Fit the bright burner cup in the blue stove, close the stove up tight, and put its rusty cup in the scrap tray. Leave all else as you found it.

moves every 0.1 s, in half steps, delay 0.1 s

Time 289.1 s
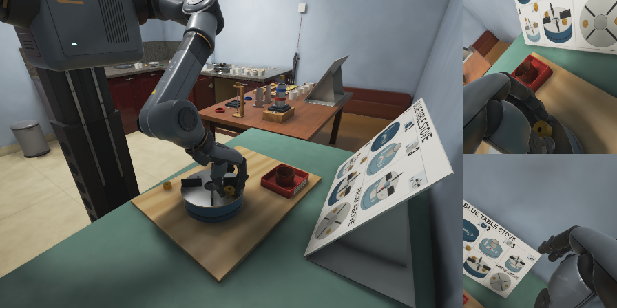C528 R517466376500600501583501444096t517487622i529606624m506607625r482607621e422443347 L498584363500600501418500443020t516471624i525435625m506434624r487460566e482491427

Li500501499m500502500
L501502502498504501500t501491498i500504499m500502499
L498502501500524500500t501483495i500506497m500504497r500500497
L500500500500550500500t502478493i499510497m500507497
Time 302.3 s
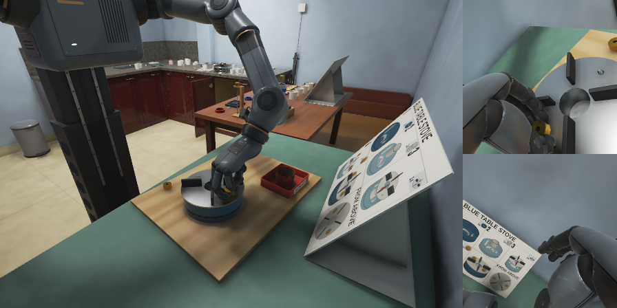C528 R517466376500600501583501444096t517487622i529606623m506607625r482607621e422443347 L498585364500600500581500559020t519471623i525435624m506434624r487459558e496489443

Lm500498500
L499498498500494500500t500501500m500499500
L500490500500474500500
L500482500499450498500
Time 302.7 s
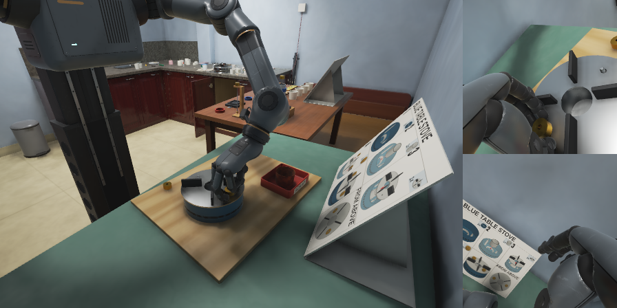C528 R517466375500600501583501444096t517487622i529606623m506607625r482607621e422443347 L498584364500600500578500562024t518473623i525433624m506432624r487459558e497487445

L500480500499418498500t500501500i500498500r500500503
L498480501497394499500
L496486501497382499500t499501500r500500503
L496494501498380501500t499501500m500499500r500501504
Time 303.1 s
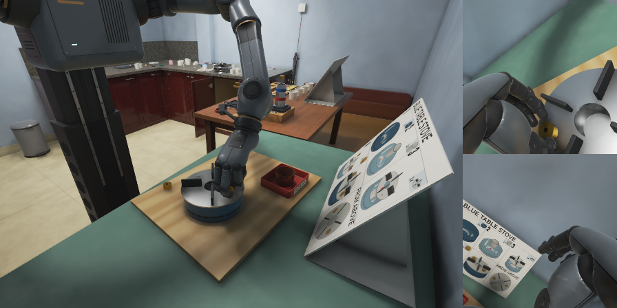C528 R517466376500600501583501444096t517487622i529606623m506607625r482607621e422443347 L498581363500600500536500593025t518473623i525432624m506432624r487459560e501478453

L497498497498380501500t499501500r500501504
L499500496499380498500r500500504e484488461
L500502500501380497500
L499504503501380497500t500501500r500500502e470522441
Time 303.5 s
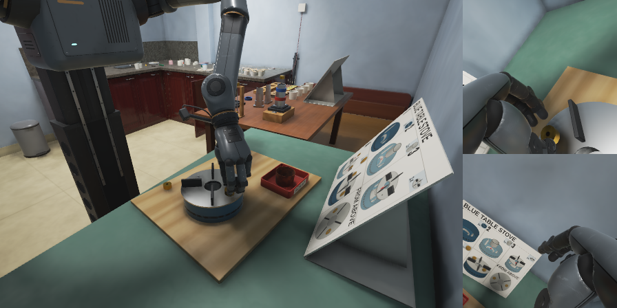C528 R517466376500600501583501444096t517487622i529606623m506607625r482607621e422442347 L498580363499600499450500587026t517474623i525431624m506431624r487460565e500471449

L498502501501380497500
L499500496501378497500e455540429
L499500496502380499500
L495500498502384499500e449554442
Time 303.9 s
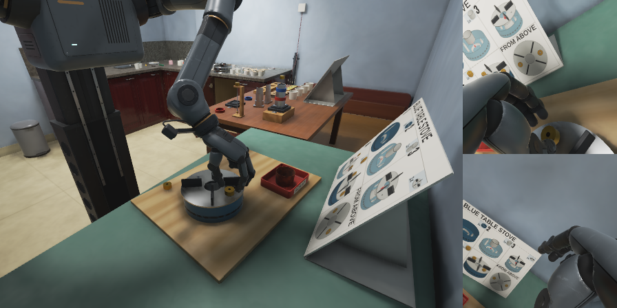C528 R517466376500600501583501444096t517487622i529606623m506607625r482607621e422443347 L498580363500600499400500505027t517475623i525431624m506431624r487460567e491480434

L496500499502404499500
L496500499502430499500
L497502499502462499500
hold
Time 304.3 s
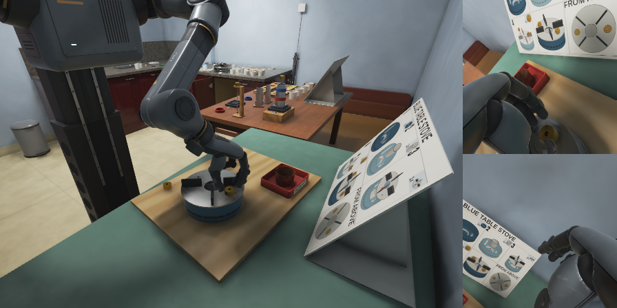C528 R517466375500600501583501444096t517487622i529606623m506607625r482607621e422443347 L498580363500600500415500448027t517475623i525431624m506431624r487460567e485487428

L500500500
hold
L500502500
L500512500
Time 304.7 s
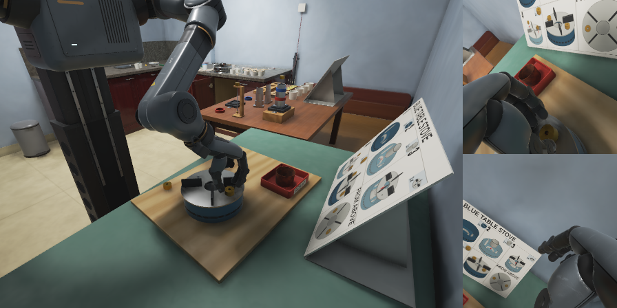C528 R517466376500600501583501444096t517487622i529606623m506607625r482607621e422443347 L498580363500600501418500443027t517475623i525431624m506431624r487460567e483488427

L500524500t500499500i500502500m500502500
L500524500t500497500i500504500m500504500
L500514500
L500506500i500504500m500504500e497498497
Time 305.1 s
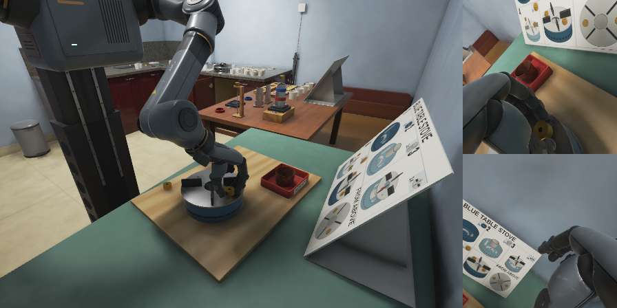C528 R517466376500600501583501444096t517487622i529606623m506607625r482607621e422443347 L498584363500600501418500443023t517474623i525434624m506433624r487460567e482491427

Lt500498500i500504500m500504500
Lt500501500i500504500m500504500
L500500500498504501500t500502500i500501500m500499500
L500500500500524500500t500494499i500503499m500502499r500500499
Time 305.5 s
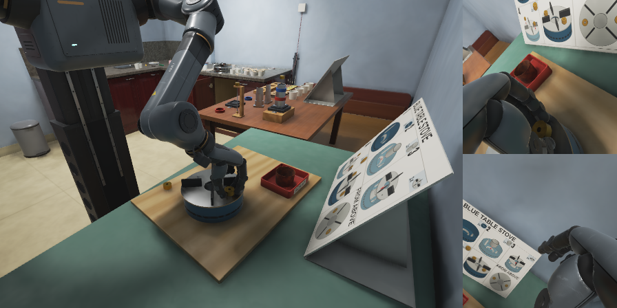C528 R517466376500600501583501444096t517487622i529606623m506607625r482607621e422443347 L498585363500600500417500444020t517473623i525437625m506437625r487460567e482490426

L498500501500550500500t501487497i500506498m500505498r500500497
L500500500500582500500t501481495i499509497m500508497e539454533
L501500502500606500500t501484495m500508497r500500497
L501500502500618500500t501483495i499509497m500509496r500500497e547442553
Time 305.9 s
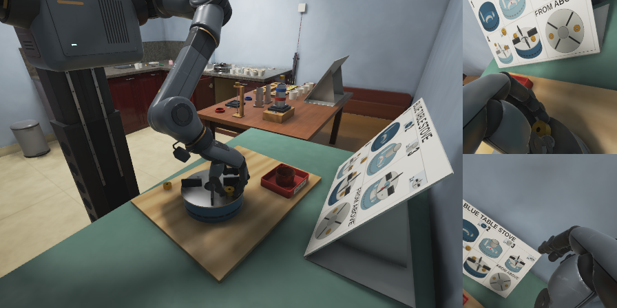C528 R517466375500600501583501444096t517487622i529606623m506607625r482607621e422443347 L497585363500600500401500486016t517470623i525438624m506437624r487460564e487485430

L503500503501620502500r500500497
L501500504501620502500m500508497r500500497
L501500504501620502500r500500497e545492577
L503502503501620502500
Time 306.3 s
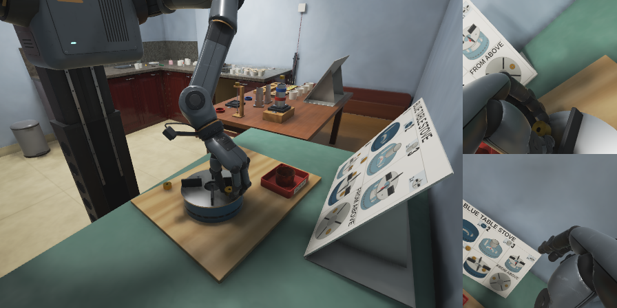C528 R517466375500600501583501443096t517487622i529606623m506607625r482607621e422442346 L497585363500600500427500568015t517470623i525439624m506438624r487460560e496476442

L505502502499620503500r500499498
L505502502499620503500
L505502502501620502500
L507502502500620500500r500499499e493546488
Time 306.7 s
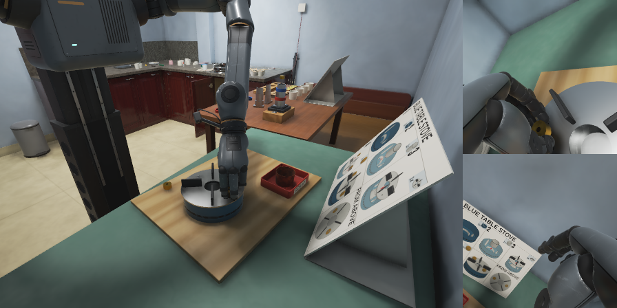C528 R517466376500600501583501444096t517487622i529606623m506607625r482607621e422443347 L497585364500600500518500598015t518470623i525439624m506438624r487459558e501479453

L506502500500616500500
L506502500501594502500
L506502498501568502500t500488497i500506499m500506498r500499499
L506500498500536500500t500496499i500502499m500502499r500500499
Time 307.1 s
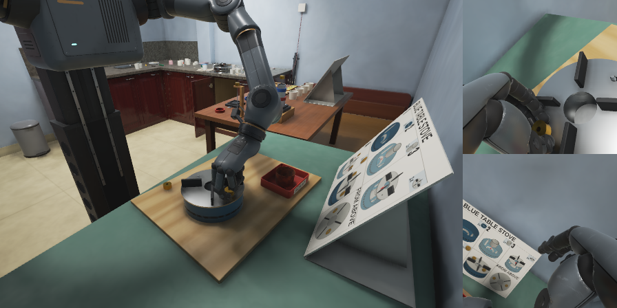C528 R517466376500600501583501444096t517487622i529606623m506607625r482607621e422443347 L497585364500600500577501564015t518470623i525438624m506438624r487458557e497488445

L504500499500512500500t500501500i500499500m500499500r500501500
Lt500501500m500499500r500501501
Lt499502500i500499500m500498500
Lt500502500i500498500m500498500
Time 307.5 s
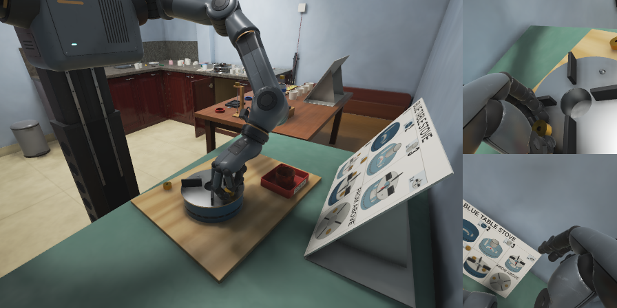C528 R517466376500600501583501444096t517487622i529606623m506607625r482607621e422443347 L498585364499600500580501559019t518472623i525436624m506436624r487459558e496489444

Lt500503500i500497500m500497500
Lt500502500
Lt500501500
hold
L500498500500496500500
L500492500500478500500
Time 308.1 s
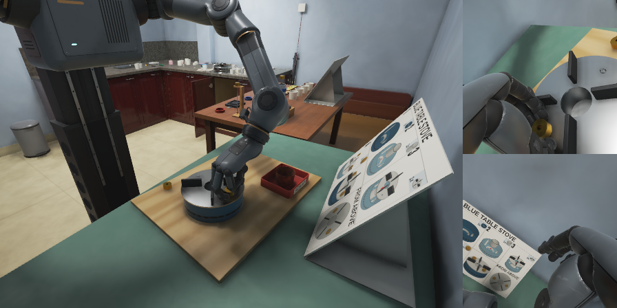C528 R517466376500600501583501444096t517487622i529606623m506607625r482607621e422443347 L498585364500600500580501561024t518474623i525433624m506433624r487459558e496489444

L500484500500454500500
L500480500499424498500
L498480501499402498500i500501500
L496486501498392501500t499501500i500499500m500499500r500501504
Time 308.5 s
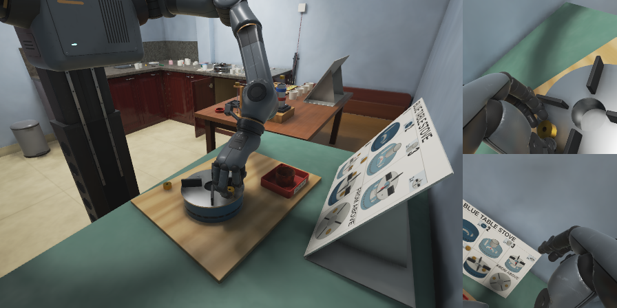C528 R517466375500600501583501444096t517487622i529606623m506607625r482607621e422443347 L498582363500600500548500588024t518474623i525433624m506433624r487459558e500483451

L497492499498390501500i500498500m500498500r500501505
L497498497499390498500r500501506
L499500496499388498500r500500505e481468458
Re498496501 L500500500499388498500r500500504e485502465
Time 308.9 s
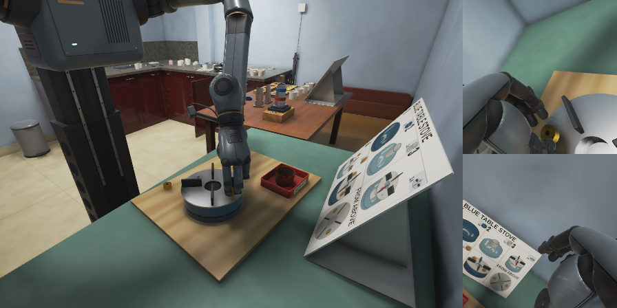C528 R517466376500600501583501444096t517487622i529606623m506607625r482607621e422443347 L497580363499600499470500595026t517475623i525432624m506431624r487460563e501471451

L499502503501390497500e486532467
L498500501501390497500
L496504501502390499500e468542441
L497500497502390499500
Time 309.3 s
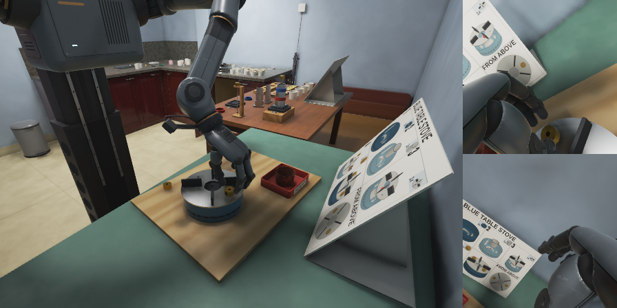C528 R517466376500600501583501444096t517487622i529606623m506607625r482607621e422442347 L498580363499600499406500533027t517475623i526431624m506431624r487460566e496477441

L496500495501388497500e454550438
L497502497501390497500
L497500499502392499500e444552446
L497500499500412500500
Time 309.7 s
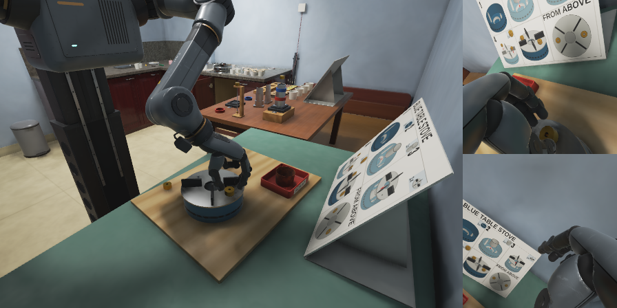C528 R517466375500600501583501444096t517487622i529606623m506607625r482607621e422443347 L498580363500600500407500463027t517475623i526431624m506431624r487460566e489485433

L496500499500436500500
L496502501500466500500
L499500498500488500500
hold
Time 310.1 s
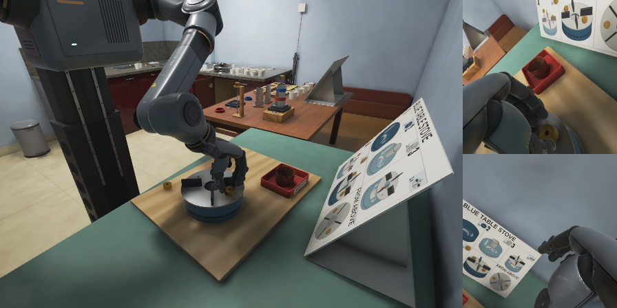C528 R517466375500600501583501444096t517487622i529606623m506607625r482607621e422442347 L498580363500600500429500430027t517475623i526431624m506431624r487460566e481492426

L500500500
L500502500
L500514500
L500524500t500499500i500502500m500502500
L500522500i500501500m500501500
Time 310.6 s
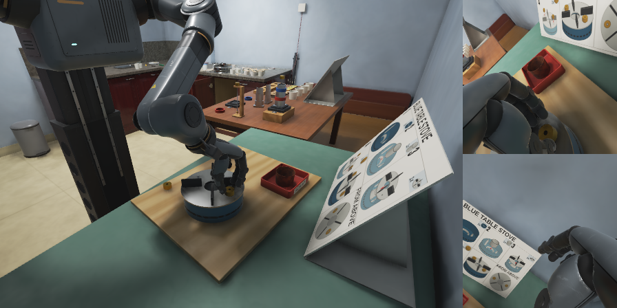C528 R517466376500600501583501444096t517487622i529606623m506607625r482607621e422442347 L498582363500600500429500430027t517475623i526431624m506431624r487460566e480494426

L500514500t501491499i500504499m500504499r500500498
Lt500497500i500504500m500504500r500500501
L500502500t500498501r500500501
Lt499504501i500498501m500503501
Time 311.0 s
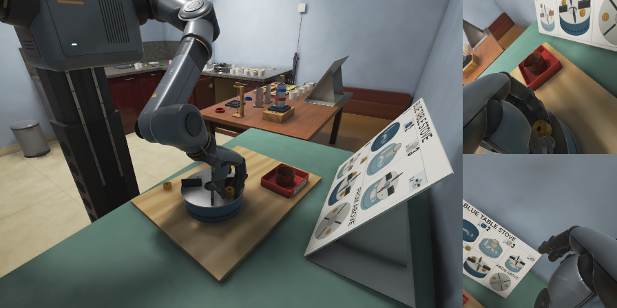C528 R517466376500600501583501444096t517487622i529606623m506607625r482607621e422442347 L498585363500600500429500430019t517471623i525434624m506434624r487460565e479495425

Lt500496499i500501499m500501499
Lt501485496i500507498m500506498r500500497
Lt502476491i499512496m500510495
Lt502483495i499508498m500507497
Lt502483495i499509498m500509497r500500497
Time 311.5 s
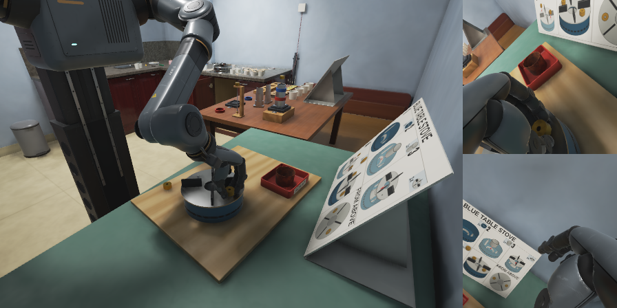C528 R517466376500600501583501444096t517487622i529606623m506607625r482607621e422442347 L498585363500600500429500430016t517469623i525436624m506437624r487460565e479495425

Lr500500497
L500498500500502500500
L500500500500514500500r500500497
L500500500500530500500e519478510
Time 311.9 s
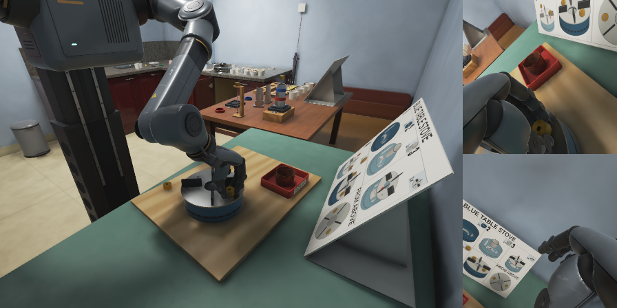C528 R517466376500600501583501444096t517487622i529606623m506607625r482607621e422442347 L498585363500600500428500430015t516469623i525437624m506437624r487460562e479495425

L501500502500548500500
L501500502500564500500t502482494i499509497m500509496r500499498
L503500501501584502500t502480493r500499498
L503500501501598502500t502478491i499511496m500510495e547450543
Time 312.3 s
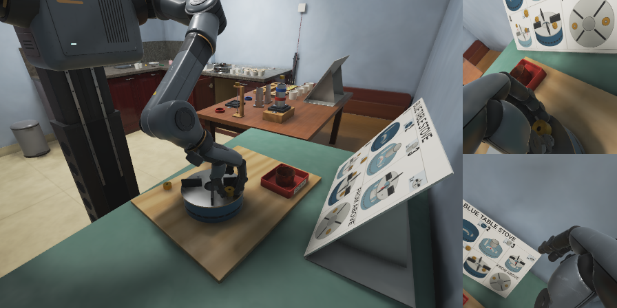C528 R517466376500600501583501444096t517487622i529606623m506607625r482607621e422442347 L497585363500600500406500465015t517469623i525437624m506437624r487459559e487488431

L503500501500604500500t503475490i499512496m500511495r500499498
L503500501500606500500e540456547
L503500501500606500500i499511496r500499499
L505500502501606502500r500499500e534468554
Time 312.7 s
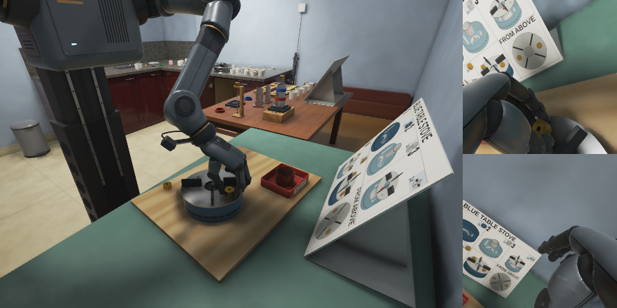C528 R517466376500600501583501444096t517487622i529606623m506607625r482607621e422442347 L497585363501600500408500540014t517469623i525438624m506438623r487458556e496478442

L505502502501604502500
L504502501501604502500
L503502501501606502500
L503502501501604502500
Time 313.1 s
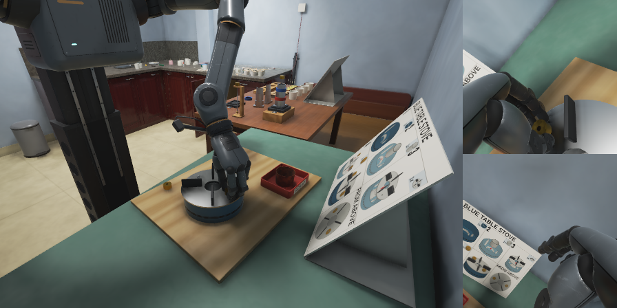C528 R517466376500600501583501444096t517487622i529606623m506607625r482607621e422442347 L497585363500600500462500593014t519468623i525437624m506438623r486457557e501476452

L503502501501592502500t499476491i499513496
L503502501501576502500
L503502501500558500500
L503502501498542501500e499526496
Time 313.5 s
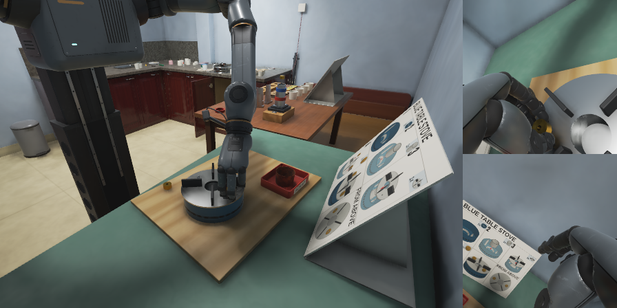C528 R517466376500600501583501444096t517487622i529606623m506607625r482607621e422442347 L498585364500600500524500597014t520468623i525436624m506438623r486457557e501480453

L500502500501524502500
hold
L500502500500502500500t496478491m500510496
hold
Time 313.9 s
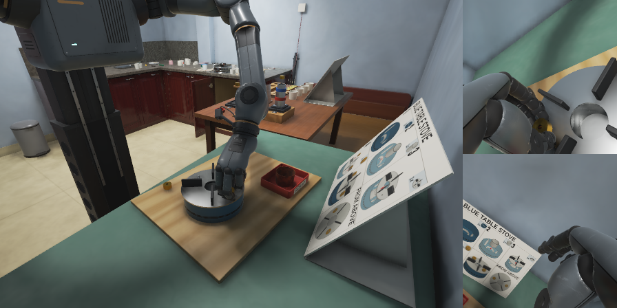C528 R517466376500600501583501444096t517487622i529606623m506607625r482607621e422442347 L498585364500600500538500593013t521467623i525436624m506439623r486457557e501482453

hold
L500502500500516500500
L500502500500532500500
L500502500502538499500t495478491i499515495
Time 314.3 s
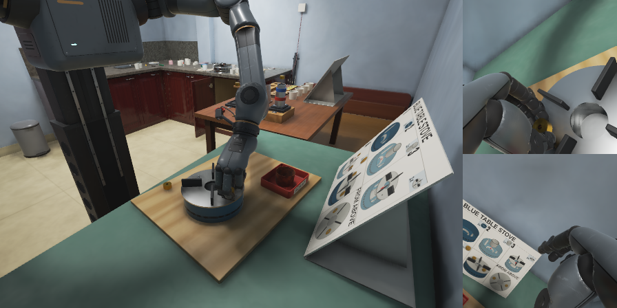C528 R517466376500600501583501444096t517487622i529606623m506607625r482607621e422442347 L498585364500600499545501590013t521467623i525436624m506439623r486457557e501483452

L500502500502536499500
L498502501500524500500
hold
Lt494478491m500508497
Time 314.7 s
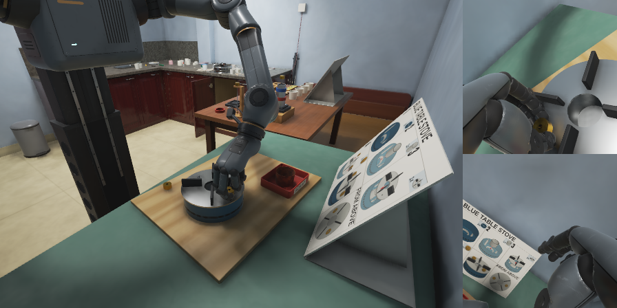C528 R517466375500600501583501444096t517487622i529606623m506607625r482607621e422442347 L498585364500600499561501579013t521467623i525436625m506439623r486457557e499485449

hold
L499502503502504499500
L498502501502518499500t493478491m500509496
L500502500500532500500
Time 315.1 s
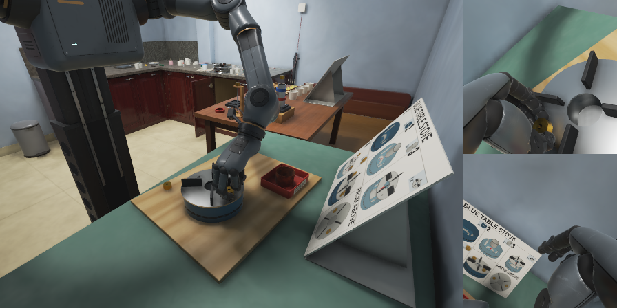C528 R517466376500600501583501444096t517487622i529606623m506607625r482607621e422442347 L498585364500600500562500579013t520467623i525435625m506439624r486457557e499485449

L498502501500538500500
L498502501502538499500
L497502503502526499500t502478492i499519494m500508497
hold
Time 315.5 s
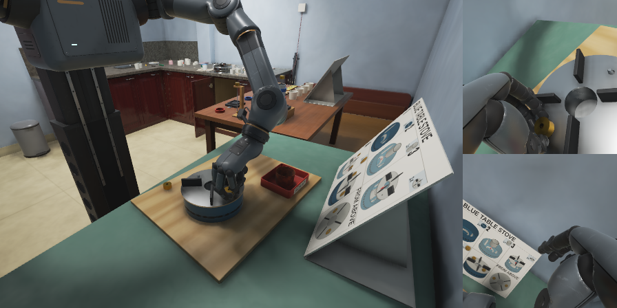C528 R517466375500600501583501444096t517487622i529606623m506607625r482607621e422442347 L498585363500600500578500562011t511466621i525435625m506442623r486457557e496489444

Lt509482494i499520493
Lt510481494m500504499
Lt508485496i499515495m500502499
Lt502495499i500505499m500501500
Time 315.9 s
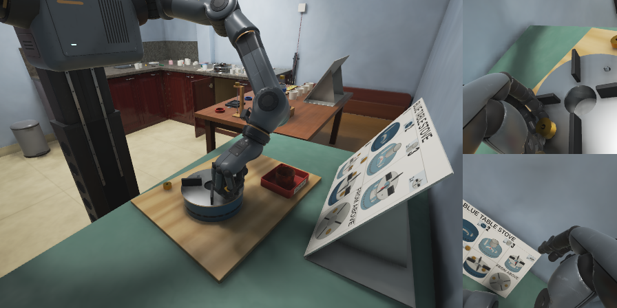C528 R517466375500600501583501443096t517487622i529606623m506607625r482607621e422442347 L498585363500600500581500558004t508462621i525437624m506446621r486457557e495489443

Lt499500499i500499500m500499500
Lt499501499i500499500m500498500
Lt500501500i500498500m500497500
Lt500502500i500498500m500496500
Lt502507501i501494500m500490501r500501502
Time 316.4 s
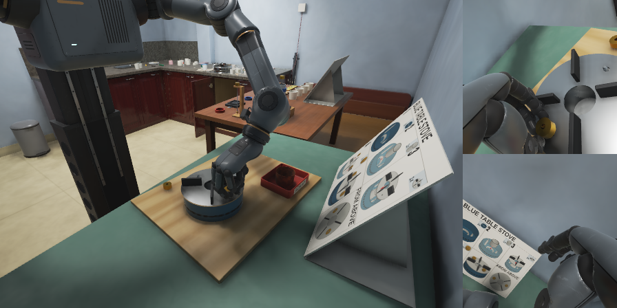C528 R517466375500600501583501444096t517487622i529606623m506607625r482607621e422442347 L498585363500600500581500558008t507464621i525434625m506444622r486457557e495489443

Lt506509502i501493500m500487502r500501505
Lt507508502i501493500m500486503r500502506
Lt507505502m500493502r500502506
Lt505503501i500496500m500499501r500501505
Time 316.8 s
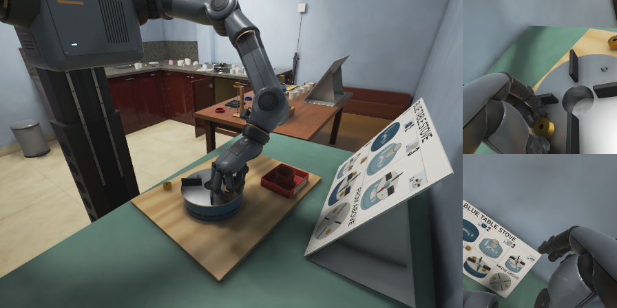C528 R517466376500600501583501444096t517487622i529606623m506607625r482607621e422442347 L498585364500600500581500558026t513473623i526429624m506430624r487459562e495489443

hold
Lr500500502
hold
Li500498500r500500501
L497498499t501498500i500499501m500501500
L499488498t501492499i500502500m500503499r500500499
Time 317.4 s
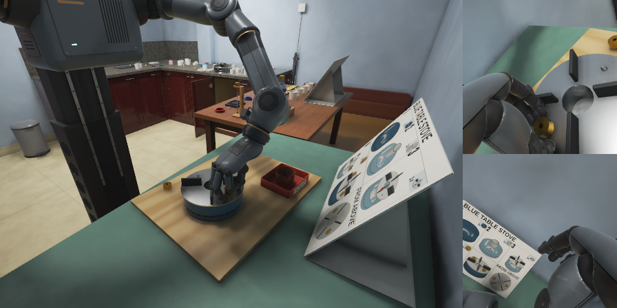C528 R517466376500600501583501444096t517487622i529606623m506607625r482607621e422442347 L498585364500600500581500558028t516475623i526428624m506431624r487460566e495489443

L497474499500498500500t502487497i500505499m500506498r500500497
L492456503500492500500t500503500i500503500m500499500r500500501
L484448510500484500500t500507501m500497501
L467456520500464500500i500499501r500500502
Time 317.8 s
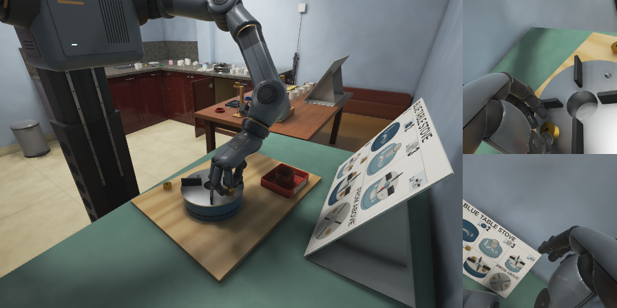C528 R517466375500600501583501444096t517487622i529606623m506607625r482607621e422442347 L497578364500600500579500561019t517469622i525432624m506434623r487460566e499481447

L448474532500446500500t500504501
L429488540498432501500
L419494542498422501500
L416498543498418501500
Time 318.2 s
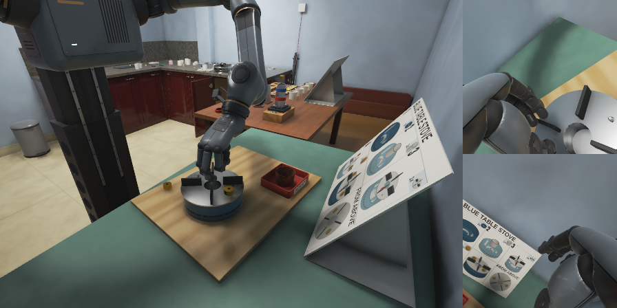C528 R517466376500600501583501444096t517487622i529606623m506607625r482607621e422442347 L485573371500600500547500588028t517476624i526431625m506431624r487460567e503468459

L417500541500420500500
L417500542500420500500
L417502542499420498500
L422506543499422498500e491526457
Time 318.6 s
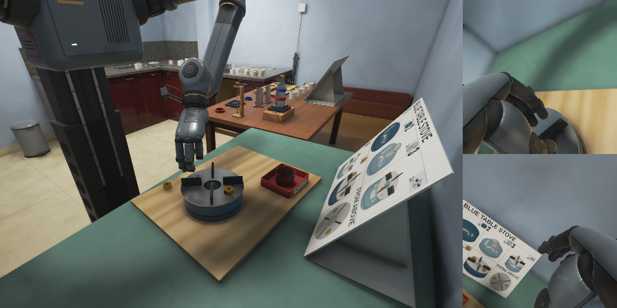C528 R517466376500600501583501444096t517487622i529606623m506607625r482607621e422442347 L469573379499600500495500600028t517476624i526431625m506431624r487460567e502464459

L425510540502428499500
L441526530502444499500
L458544519501464497500
L478560510499482498500e485564469
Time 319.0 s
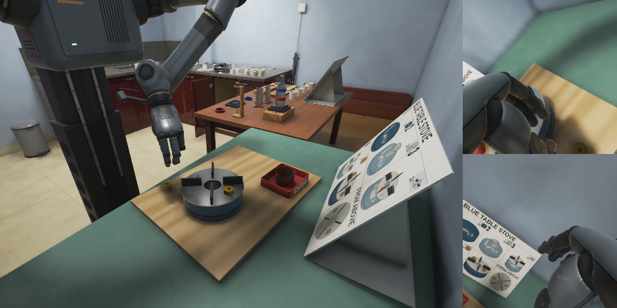C528 R517466376500600501583501444096t517487622i529606623m506607625r482607621e422442347 L454577387499600500444500583028t517476624i526431625m506431624r487460567e500477449

L492564503500494500500
L500552500
L498534501
L498516501
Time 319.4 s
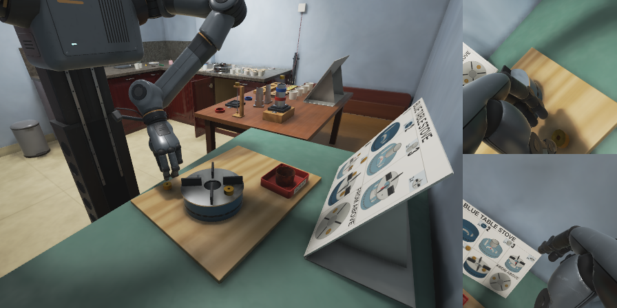C528 R517466376500600501583501444096t517487622i529606623m506607625r482607621e422442347 L452588388500600500439500580028t517476624i526431625m506431624r487460567e498486446

hold
hold
hold
L498506501
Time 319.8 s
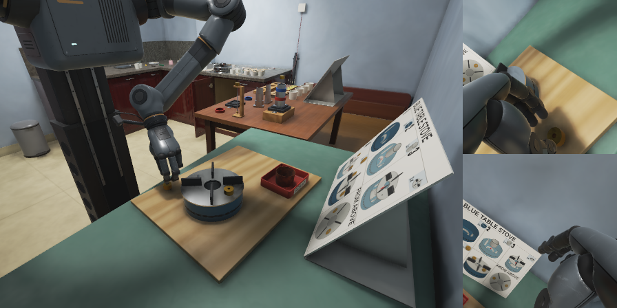C528 R517466376500600501583501444096t517487622i529606623m506607625r482607621e422442347 L452590388500600500440500580028t517476624i526431625m506431624r487460567e498486446

L497514499
L496522499e492514490
L496524499
L496524499
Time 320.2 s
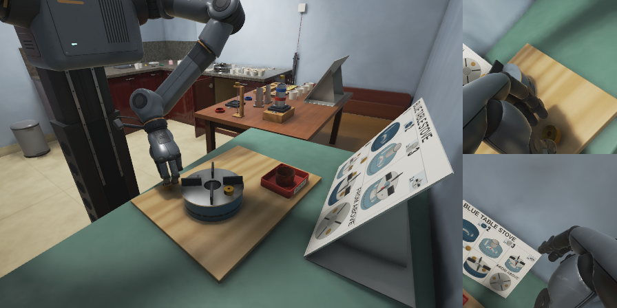C528 R517466376500600501583501444096t517487622i529606623m506607625r482607621e422442347 L452593388500600500440500580028t517476624i526431625m506431624r487460567e497488445

L497522499
L500516500
L500510500
hold
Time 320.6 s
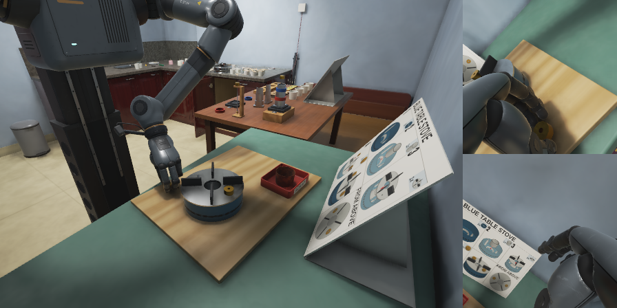C528 R517466376500600501583501444096t517487622i529606623m506607625r482607621e422442347 L451597388500600500439500580028t517476624i526431625m506431624r487460567e496492445

hold
L500500500t500496500i500503500m500503500
Lt500494500i500505500m500505500
hold
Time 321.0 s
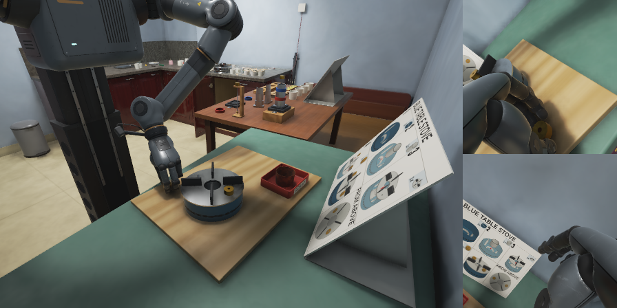C528 R517466376500600501583501444096t517487622i529606623m506607625r482607621e422442347 L451598388500600500440500580025t517474624i525432625m506432624r487460567e495493445

Lt500495500i500505500m500505500
Lt500501500i500505500m500502500
Lt500501500i499505500m500499500
Lt500492498i500503499m500503499r500500499
